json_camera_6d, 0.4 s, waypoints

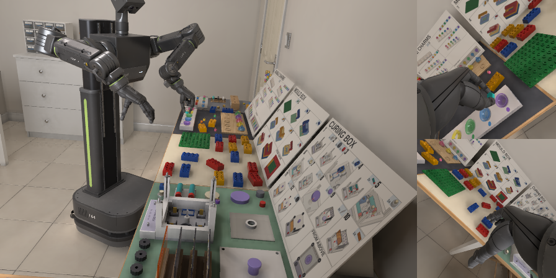R -244 -70 1083, -7 93 36, 100 5 8, 81, tips 13 -10 103, 18 89 104, 3 90 105, -11 90 102, -24 88 86. L -101 -134 1496, -8 93 36, -100 -9 3, 4, tips 13 -28 105, 13 -51 106, 6 -36 60, -8 -34 53, -18 -33 48. Base. Camera 515, 8 -93 -36
{"right": {"position": [-0.244, -0.070, 1.083], "rotation": [-0.061, -0.369, 0.927, 0.995, 0.046, 0.084], "gripper": 0.081, "thumb": [0.013, -0.010, 0.103], "index": [0.018, 0.089, 0.104], "middle": [0.003, 0.090, 0.105], "ring": [-0.011, 0.090, 0.102], "little": [-0.024, 0.088, 0.086]}, "left": {"position": [-0.101, -0.134, 1.496], "rotation": [-0.060, 0.359, -0.932, -0.995, -0.094, 0.028], "gripper": 0.004, "thumb": [0.013, -0.028, 0.105], "index": [0.013, -0.051, 0.106], "middle": [0.006, -0.036, 0.060], "ring": [-0.008, -0.034, 0.053], "little": [-0.018, -0.033, 0.048]}, "base": [0.000, 0.000, 0.000]}

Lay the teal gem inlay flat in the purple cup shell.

{"right": {"position": [-0.244, -0.070, 1.083], "rotation": [-0.061, -0.370, 0.927, 0.995, 0.046, 0.084], "gripper": 0.081, "thumb": [0.013, -0.010, 0.103], "index": [0.018, 0.089, 0.104], "middle": [0.003, 0.090, 0.105], "ring": [-0.011, 0.090, 0.102], "little": [-0.024, 0.088, 0.086]}, "left": {"position": [-0.103, -0.121, 1.501], "rotation": [-0.063, 0.356, -0.932, -0.995, -0.095, 0.031], "gripper": 0.000, "thumb": [0.013, -0.032, 0.104], "index": [0.014, -0.047, 0.105], "middle": [0.006, -0.036, 0.060], "ring": [-0.008, -0.034, 0.053], "little": [-0.018, -0.033, 0.048]}, "base": [0.000, 0.000, 0.000]}
